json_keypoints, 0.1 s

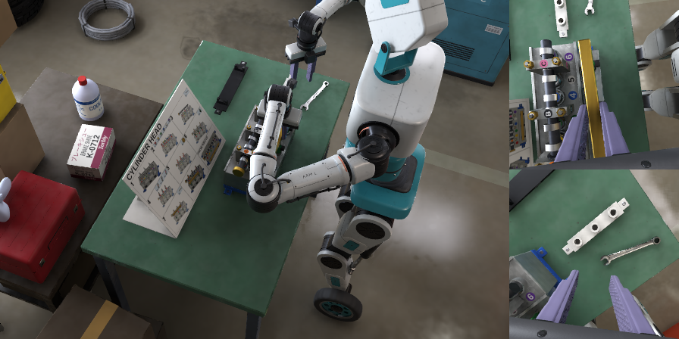R 356 -181 972, 0 0 -100, -73 -68 0, 50. L 345 87 992, 0 -25 -97, -100 -3 1, 19. Base. Camera 78 1233 2517, 16 -54 -83, -94 -34 4
{"right": {"points": [356.0, -181.3, 1091.8, 381.4, -157.0, 971.8, 329.9, -205.0, 971.8]}, "left": {"points": [344.5, 116.6, 1108.6, 324.9, 86.6, 992.4, 364.2, 87.8, 992.2]}, "base": [0.0, 0.0, 0.000]}

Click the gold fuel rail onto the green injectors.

{"right": {"points": [355.8, -181.2, 1091.7, 381.2, -156.9, 971.7, 329.7, -204.8, 971.7]}, "left": {"points": [344.8, 116.0, 1095.7, 334.2, 86.8, 979.3, 354.6, 87.0, 979.2]}, "base": [0.0, 0.1, 0.000]}
